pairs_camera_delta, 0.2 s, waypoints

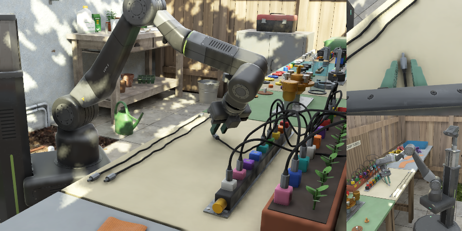R 138 43 1177, -22 56 80, 94 -8 32, 24. Base. Camera 405, 1 -96 -28

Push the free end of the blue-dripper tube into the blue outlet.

position x=-2 y=+9 z=+7 rotation rx=+0.0 ry=+0.0 rz=-0.2 | base forward=+0 left=+0 turn_left=+0.0
